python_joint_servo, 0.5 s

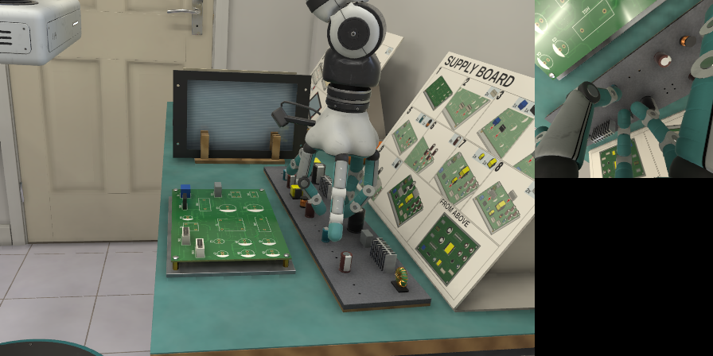R joints 25 50 92 0 39 -28, 596 -241 63, -1 0 -100, 100 5 -1, 20, tips 0 -18 147, 112 -37 129, 10 14 146, -10 15 146, -111 -36 131. Torso joints 746. Base. Camera 366 -926 376, 17 92 -36, 99 -16 7
arm.servo_j([0.433, 0.866, 1.601, 0.007, 0.677, -0.484])
arm.gripper.move(0.020)
arm.move_thumb(0.000, -0.018, 0.147)
arm.move_index(0.112, -0.037, 0.129)
arm.move_middle(0.010, 0.014, 0.146)
arm.move_ring(-0.010, 0.015, 0.146)
arm.move_little(-0.111, -0.036, 0.131)
torso.move(0.746)
base.move(0.000, 0.000, 0.000)

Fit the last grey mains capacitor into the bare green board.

arm.servo_j([0.457, 0.986, 1.383, 0.011, 0.764, -0.516])
arm.move_thumb(0.000, -0.017, 0.147)
arm.move_index(0.112, -0.036, 0.130)
arm.move_little(-0.114, -0.037, 0.128)
